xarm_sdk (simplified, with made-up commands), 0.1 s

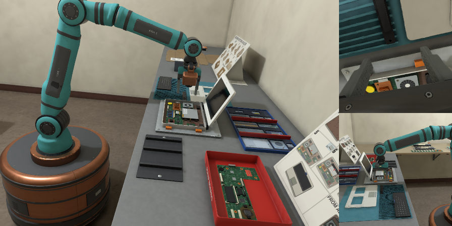R 286 660 48, 1 0 -100, 36 93 0, 78. Camera 1367 155 478, -84 33 -43, 32 94 9
arm.set_servo_cartesian([286.3, 659.9, 48.1, 179.8, 0.2, 158.9])
arm.set_gripper_position(605)

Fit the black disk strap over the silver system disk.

arm.set_servo_cartesian([231.8, 675.7, 44.8, 179.9, -0.1, 158.9])
